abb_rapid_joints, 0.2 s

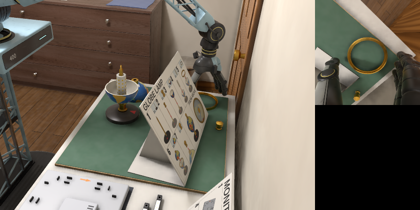R joints -6 63 21 72 -26 50 -2, 847 251 66, 0 -1 -100, 81 58 0, 152, tips 0 -93 176, 30 91 178, 0 90 178, -30 90 178. Torso joints 564. Base. Camera 874 -937 745, -16 82 -54, 98 21 3
MoveAbsJ [-6.0,63.3,21.1,71.6,-25.6,49.6,-2.4], vmax, fine, tool0;
g_MoveTo 152.3;
Set_thumb [0.0,-93.0,176.0];
Set_index [30.3,90.6,178.0];
Set_middle [0.0,90.3,178.1];
Set_ring [-30.3,90.5,177.7];
Set_torso [563.5];
Set_base [0.0,0.0,0.0];

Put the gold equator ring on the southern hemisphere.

MoveAbsJ [-6.4,64.5,20.7,71.1,-25.7,48.8,-2.3], vmax, fine, tool0;
Set_thumb [0.0,-91.0,177.0];
Set_index [30.3,89.6,179.0];
Set_middle [0.0,89.3,179.1];
Set_ring [-30.3,88.5,178.7];
